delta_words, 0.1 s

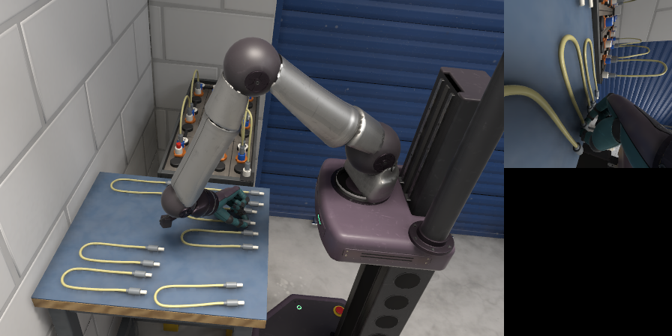R 47 778 780, 74 67 -7, 9 0 100, 1, tips 15 36 124, 16 60 125, 7 44 70, -10 40 62, -21 40 55. Base. Camera 792, 5 61 79, 100 -9 0

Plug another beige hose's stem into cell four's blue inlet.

R up 8 tipaway 1 tipleft 1 close 1t502517494i503484494m500500497r500500498l500500498
